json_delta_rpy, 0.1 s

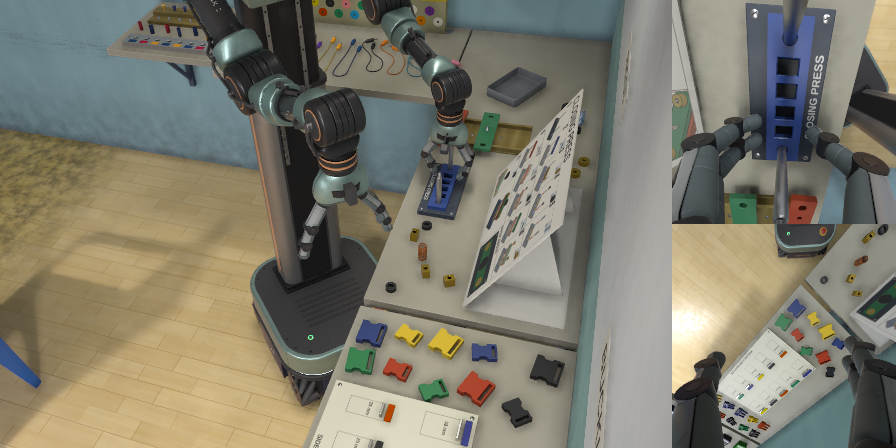R 620 -172 322, 0 0 -100, 0 100 0, 126, tips 0 -75 146, 12 74 147, -12 74 147. L 276 257 48, 0 0 -100, -70 -72 0, 48, tips 0 34 145, 12 -32 146, -12 -32 146. Base. Camera 1375 -484 1102, -68 27 -68, 43 90 -8

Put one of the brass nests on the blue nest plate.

{"left": {"position": {"x": -12.0, "y": 14.4, "z": 7.4}, "rotation": {"roll": 0.1, "pitch": 0.0, "yaw": 2.5}, "grip": 0.44}}
